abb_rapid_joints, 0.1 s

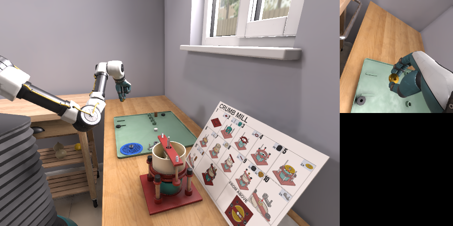R joints 32 40 106 45 -93 3, 531 -389 173, 0 0 -100, 99 16 0, 19, tips 15 30 124, 23 63 125, 7 64 125, -10 41 58, -21 41 52. Torso joints 308. Base. Camera -455 -887 490, 91 18 -36, 20 -98 1
MoveAbsJ [32.0,39.7,106.5,44.6,-93.5,3.4], vmax, fine, tool0;
g_MoveTo 19.1;
Set_thumb [15.1,29.8,124.0];
Set_index [23.5,63.5,125.4];
Set_middle [6.5,64.3,125.4];
Set_ring [-10.1,40.6,57.6];
Set_little [-21.4,40.6,52.3];
Set_torso [308.3];
Set_base [0.0,0.0,0.0];

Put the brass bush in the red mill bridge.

MoveAbsJ [40.4,38.8,102.7,41.6,-99.4,5.4], vmax, fine, tool0;
g_MoveTo 4.5;
Set_thumb [15.6,40.3,121.2];
Set_index [22.6,58.5,124.1];
Set_middle [6.3,58.2,123.2];
Set_ring [-10.4,40.8,57.4];
Set_little [-21.3,41.4,51.5];
